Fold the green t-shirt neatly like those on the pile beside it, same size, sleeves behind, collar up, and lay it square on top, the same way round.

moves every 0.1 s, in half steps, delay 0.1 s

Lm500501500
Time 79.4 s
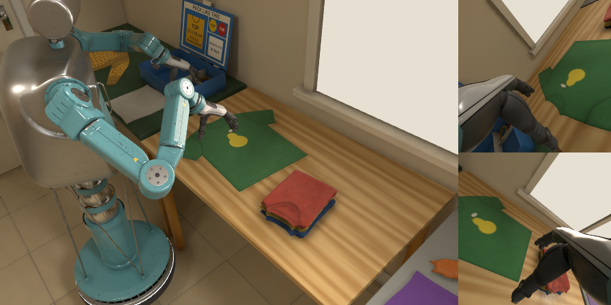C540 R478690508500600500594500535096t515488623i521606624m504606625e440672434 L442691591500600500406500465096t515512623i521394624m504394625e376660640

R510508499500498500500t500502500i500499500 L504508498500498500500t500498500i500501500
R526518498500494500500t500508502i500495501m500497500 L512518493500494500500t500492502i500505501m500503500
R542530495500490500500t500502501i500498501 L517528489500490500500t500498501i500502501
R550536495500488500500t500505501i500494501m500495500 L521534489500488500500t500495501i500506501m500506500
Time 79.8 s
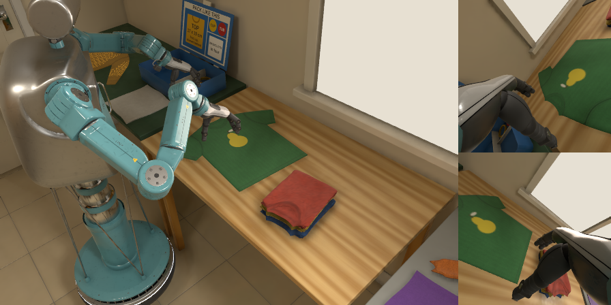C540 R482693507500600500592500539096t515493624i521602625m504604625e439672433 L444694590500600500408500461095t515507624i521398625m504396625e378662638

R554540494500488500500t500505500i500494500m500491500 L521540487500488500500t500495500i500506500m500510500
R556544496500488500500t500506500i500494500m500495500 L523544486500488500500t500494500i500506500m500505500
R556548496502488498500t500509500i500492500m500492500 L523546486500488500500t500491500i500508500m500508500
R556552496502488498500t500505500i500495500 L523550486500488500500t500495500i500505500m500506500
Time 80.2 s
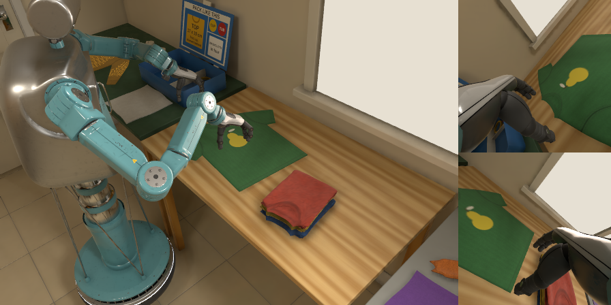C540 R493701507499600500589501546084t515498624i521596625m504598625e439673433 L448702588500600500411500454083t515502624i521404625m504404625e381666634

R552554494500488500500t500505500i500495500m500490500 L521554487500488500500t500495500i500505500m500511500
R546556497500490500500t500504500i500496500m500495500 L519556489500490498500t500496500i500504500m500505500
R538558497500492498500t500504500i500495500m500495500 L515558491500492498500t500496500i500505500m500505500e505520480
R528560498502494498500t500504500i500495500m500495500 L512558493500494500500t500496500i500505500m500504500e503518482
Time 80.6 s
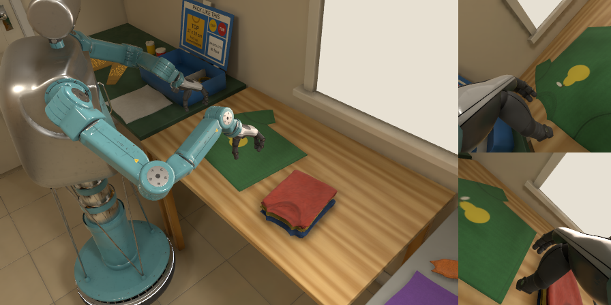C540 R504714506499600500584501554069t515505625i521588625m504589625e439675436 L453715585500600500416500446068t515495625i521412625m504413625e384673627

R518558497500496498500t500504500i500495500m500495500 L508556495500496500500t500496500i500505500m500504500e499520484
R510556497500498500500t500504500i500496500m500496500 L504556498t500496500i500504500e493520488
R504554500i500498500m500499500 L500554500500498498500e491518491
R502552500t500509500i500494500m500497500 L500552500t500491500i500506500m500504500
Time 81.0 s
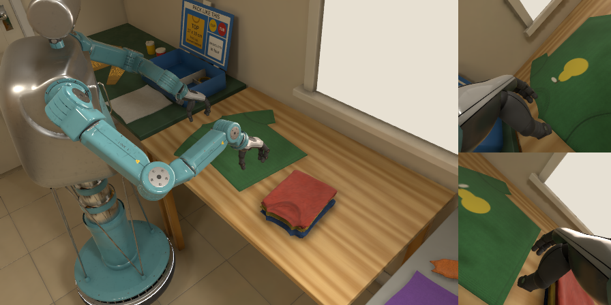C540 R507725505499600500583501555060t515509624i521584625m504584625e438677438 L454725584499600500417500445060t516491625i521416625m504416625e383676625

R500548500500500498500t500502500i500499500m500499500 L500546500t500498500i500501500m500501500
R500542502t500504500i500497500m500497500 L500542498t500496500i500503500m500502500
R500538500t500497500i500502500m500501500 L500538500t500503500i500497500m500498500
R500534500i500502500 L500534500i500498500
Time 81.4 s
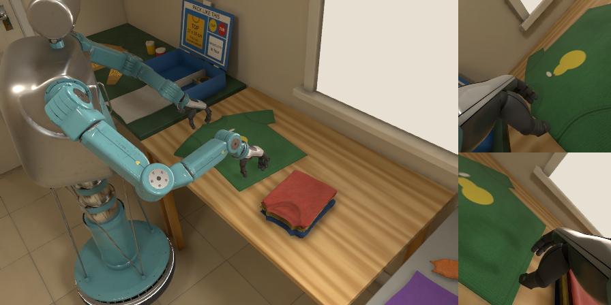C540 R507735505500600500583500555053t515513625i521581625m504582625e436681440 L454735584500600500417500444053t516487625i521419625m504418625e382679623

R500522500m500501500 L500522500
Rt500499500 L500510500
hold
hold
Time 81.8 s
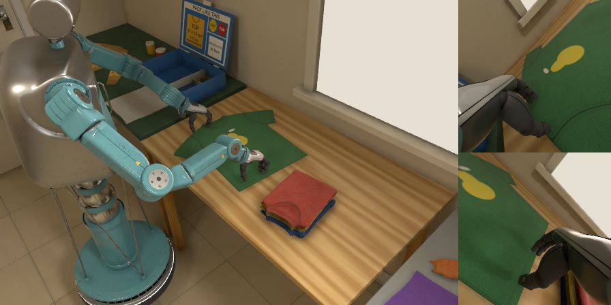C540 R507739505500600500583500555057t515511625i521583625m504583625e436682441 L454739584500600500417500444057t515489625i521417625m504417625e381681621

R500502500 L500502500t500499500m500501500
R500510500t500502500i500499500m500499500 L500508500t500498500i500501500
R500516500t500509499i500494499m500497499 L498516500t500491499i500506499m500503499
R500518500t500501500i500499500m500499500 L500518500t500499500i500501500m500501500
R498518500t500509499i500494499m500496499 L500516500t500491499i500506500m500504500
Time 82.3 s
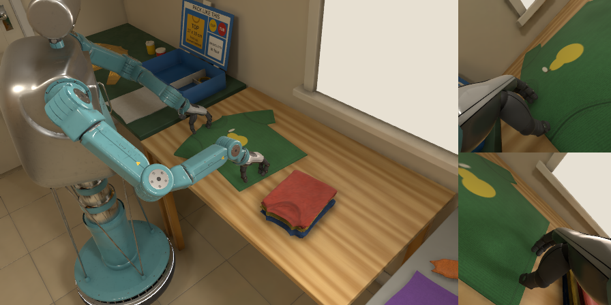C540 R507741505500600500583500555049t515516624i521579625m504581625e435683442 L454742584500600500417500444049t515484624i521421625m504419625e380682621

R498514500t500498500i500501500m500499500 L500512500t500502500i500499500m500501500
R500508500 L500510500m500501500
Ri500502501m500500501 Li500498500
R500504500t500496501
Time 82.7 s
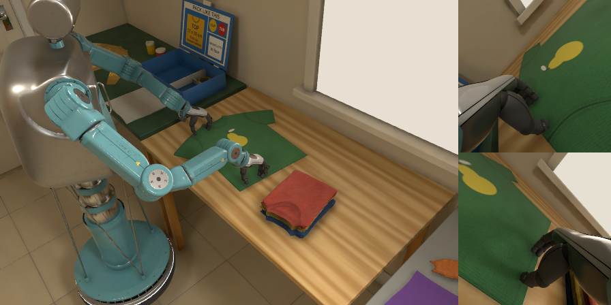C540 R507743505500600500583500555049t515516624i521579625m504580625e435683442 L454743584501600500417500444048t515484624i521421625m504420625e380683620

Ri500501501 Lt500503501i500498501
hold
Rt500498500
R500506500i500501500 L498506500t500503500i501498500m500500501
R500508500 L498508500
R498510500 L498510500i501497500
R498512498m500501501 L498512500t500503500
Ri501502499
Rm499502500 Lt500503500i500498500
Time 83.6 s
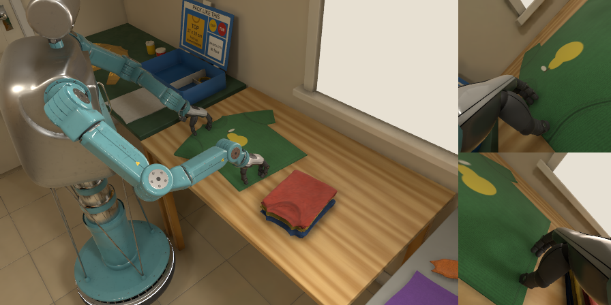C540 R507743506501600500583499555051t515513625i521579626m504579625e435683443 L454743584501600500417501444050t515486624i522420626m504421625e380683620

Lm499499501
Lm499498500
Ri500501500
Rm500502501 Lt500503500
Rt501499500
Ri499500501 Lt500504500
Rt501500500i499499501m501500501 Lt500502500i499500500m500500501
R498508498t501504500i500497500m501499500 L498508500t500497500i500502500m501501500
